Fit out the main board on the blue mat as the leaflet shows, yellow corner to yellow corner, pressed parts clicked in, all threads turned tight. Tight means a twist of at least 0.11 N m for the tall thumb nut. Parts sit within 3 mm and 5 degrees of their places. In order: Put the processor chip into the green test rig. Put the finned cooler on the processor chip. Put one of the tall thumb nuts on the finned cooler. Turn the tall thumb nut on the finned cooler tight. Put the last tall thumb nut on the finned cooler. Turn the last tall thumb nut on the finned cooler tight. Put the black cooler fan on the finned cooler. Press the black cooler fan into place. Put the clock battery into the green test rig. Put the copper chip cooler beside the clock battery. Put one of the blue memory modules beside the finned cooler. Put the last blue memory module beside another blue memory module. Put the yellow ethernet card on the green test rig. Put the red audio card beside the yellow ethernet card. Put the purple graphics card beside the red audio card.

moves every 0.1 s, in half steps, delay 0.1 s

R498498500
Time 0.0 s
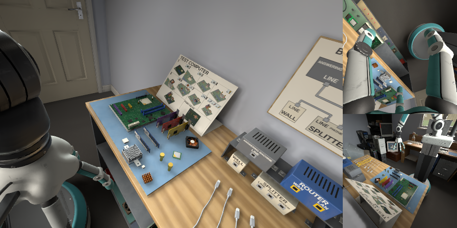C539 R462584281500600500434500575158t500410647i585472647m553573647r447573647l415472647e409437304

B504499499
B513495496
B526491493
B536487491
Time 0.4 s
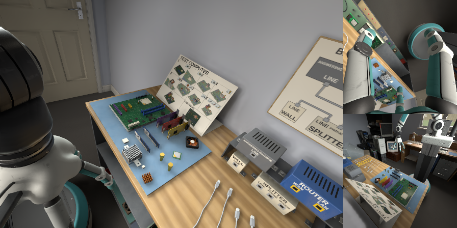C539 R466583282500600500435500576158t500410647i585472647m553573647r447573647l415472647e414437305

B542485489
B543485489
B539487490
B529490492
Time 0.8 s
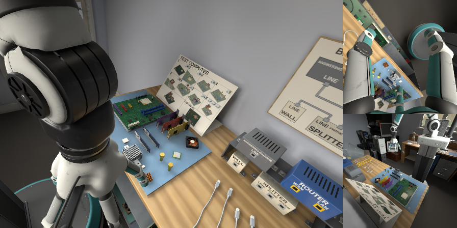C539 R485584286500600500437500578158t500410647i585472647m553573647r447573647l415472647e431437310

B517494495
hold
hold
hold
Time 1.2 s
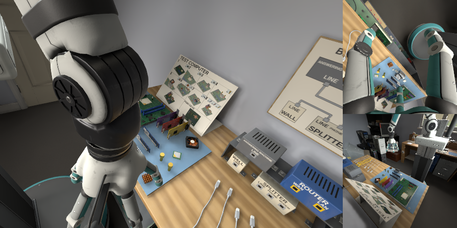C539 R487584286500600500438500578158t500410647i585472647m553573647r447573647l415472647e435437311

hold
hold
R500500502
hold
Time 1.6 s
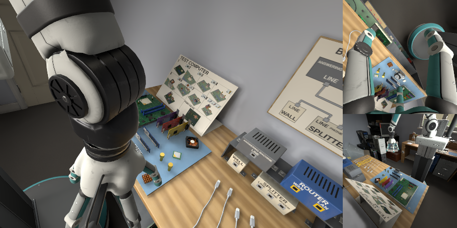C539 R487584286500600500438500578158t500410647i585472647m553573647r447573647l415472647e435437311

hold
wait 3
Re493504504
R498496500e487508507
Re483510508
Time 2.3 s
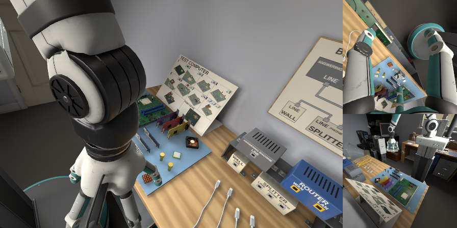C539 R487584286500600500438500578158t500410647i585472647m553573647r447573647l415472647e434438312

Re483512508
Re483516508
Re480516510
Re478520511
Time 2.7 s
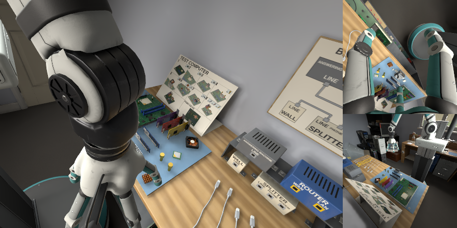C539 R487584286500600500438500578158t500410647i585472647m553573647r447573647l415472647e430441314

Re476522511
Re476524511
Re476524513
Re476526511
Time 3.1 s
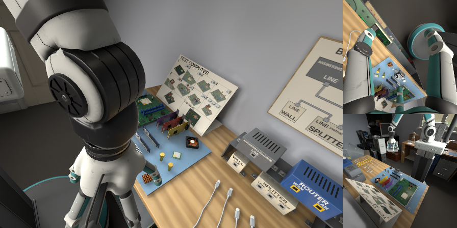C539 R487584286500600500438500578158t500410647i585472647m553573647r447573647l415472647e425446316

Re476528511
Re476528511
Re476528511
Re476530511
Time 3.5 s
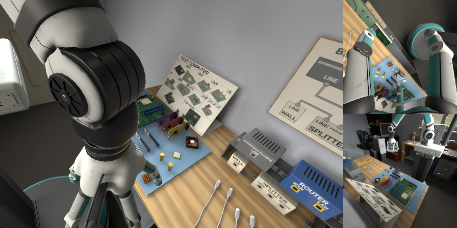C539 R487583286500600500438500578158t500410647i585472647m553573647r447573647l415472647e420452319

Re478532511
Re478532511
Re478532511
Re480534510
